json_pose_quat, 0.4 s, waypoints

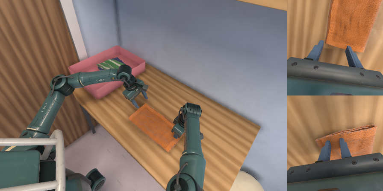R 590 -121 785, 0 10 -100, -100 0 0, 24. L 575 125 852, 27 -25 -93, -96 1 -28, 61. Base. Camera 181 -261 1475, 50 47 -72, 70 -72 2
{"right": {"position": [0.590, -0.121, 0.785], "rotation": [0.033, -0.707, 0.706, 0.036], "gripper": 0.024}, "left": {"position": [0.575, 0.125, 0.852], "rotation": [0.009, -0.680, 0.709, -0.186], "gripper": 0.061}, "base": [0.000, 0.000, 0.000]}

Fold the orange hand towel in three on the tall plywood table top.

{"right": {"position": [0.589, -0.120, 0.782], "gripper": 0.017}, "left": {"position": [0.575, 0.124, 0.851]}}
